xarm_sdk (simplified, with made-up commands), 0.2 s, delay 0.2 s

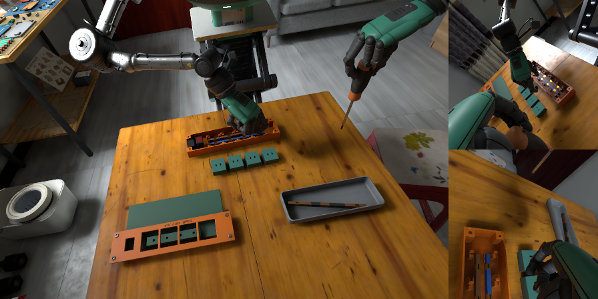R 386 -35 748, 1 -10 -99, 55 83 -8, 31, tips 16 13 118, 16 76 109, 6 43 73, -10 40 65, -22 39 59. L 440 224 928, 4 -4 -100, 12 99 -3, 24, tips 14 -27 124, 23 -65 125, 6 -67 126, -10 -43 56, -21 -38 54. Base. Camera 856 -111 1237, -64 1 -77, 13 99 -10
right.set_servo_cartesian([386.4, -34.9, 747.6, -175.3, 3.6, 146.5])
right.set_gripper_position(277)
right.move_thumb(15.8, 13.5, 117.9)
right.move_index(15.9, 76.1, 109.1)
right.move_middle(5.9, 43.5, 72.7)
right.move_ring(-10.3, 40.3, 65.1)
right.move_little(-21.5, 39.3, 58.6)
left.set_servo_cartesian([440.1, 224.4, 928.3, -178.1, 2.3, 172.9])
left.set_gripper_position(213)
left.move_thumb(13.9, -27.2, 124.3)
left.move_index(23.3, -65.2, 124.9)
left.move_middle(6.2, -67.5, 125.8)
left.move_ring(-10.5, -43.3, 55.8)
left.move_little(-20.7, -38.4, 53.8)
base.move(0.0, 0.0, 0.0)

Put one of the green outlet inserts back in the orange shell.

right.set_servo_cartesian([407.4, -17.6, 744.0, -177.4, 2.9, 129.5])
right.set_gripper_position(295)
right.move_thumb(15.2, 12.7, 112.0)
right.move_index(15.8, 77.8, 109.8)
right.move_middle(6.3, 43.5, 74.3)
right.move_ring(-10.5, 40.3, 65.8)
right.move_little(-21.4, 38.9, 60.0)
left.set_servo_cartesian([440.0, 224.5, 928.6, -178.1, 2.3, 173.0])
left.set_gripper_position(83)
left.move_thumb(16.9, -54.4, 115.1)
left.move_index(21.6, -53.6, 120.9)
left.move_middle(5.7, -52.2, 119.9)
left.move_ring(-10.6, -43.4, 55.5)
left.move_little(-19.8, -38.4, 54.0)
